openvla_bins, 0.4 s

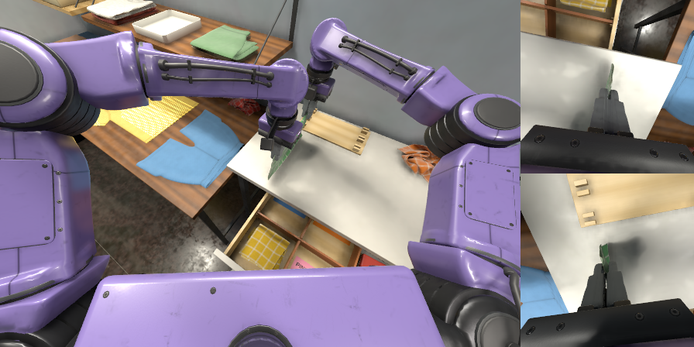R 163 -208 597, 0 53 85, 84 47 -29, 8. L 48 -57 503, 0 53 85, -84 -46 29, 2. Base. Camera 649, 0 -53 -85

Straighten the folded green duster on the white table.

128 128 128 128 128 128 18 128 128 128 128 128 128 7 128 128 128
